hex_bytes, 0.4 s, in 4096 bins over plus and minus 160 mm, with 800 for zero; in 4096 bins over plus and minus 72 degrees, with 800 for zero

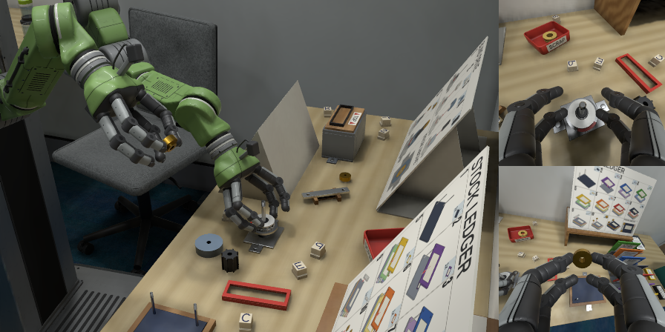R -147 430 777, 64 58 -51, -43 -28 -86, 22, tips 19 -18 147, 18 20 147, -18 14 145, -18 -14 145. L 13 688 957, 52 69 -50, -69 0 -72, 56, tips 18 36 146, 18 -36 147, -18 -30 145, -18 30 145. Base. Camera 741, -2 51 86, 100 3 0

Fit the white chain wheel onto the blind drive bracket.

800800800800800800F088007EB80080082680D80081E8098007E28097F08007D38008008008C48008008008008008008007BA80A80084380C800800800
